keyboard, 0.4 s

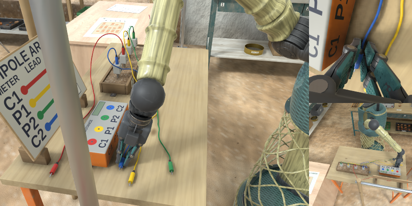R -87 580 572, -31 95 4, 94 31 -13, 12. Camera 606, 0 56 83, 100 0 0

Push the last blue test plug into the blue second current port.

> d15 r59 w28 i11 q7 j6 x12
